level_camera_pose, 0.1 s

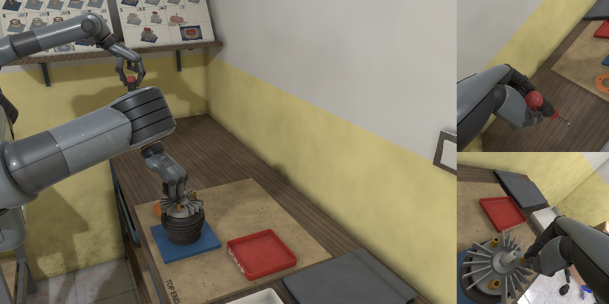R -150 557 874, 0 100 0, 76 0 -65, 0, tips 16 37 124, 24 48 124, 6 44 71, -13 41 63. L -343 339 1293, 0 100 0, -99 0 -12, 20, tips 15 -28 123, 25 -68 125, 6 -61 123, -14 -43 57. Base. Camera 738, -1 43 90, 100 2 0
R463639469500600500576500435000t500500500i500500500m500500500r500500500 L414585573500600500401500488020t500500500i500500500m500500500r500500500 B500500500

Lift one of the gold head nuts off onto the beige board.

R463639469499600500576501435000t501504499i500502500m500500501r500500501 L414585573500600500401500488005t502486496i499511497m500502499
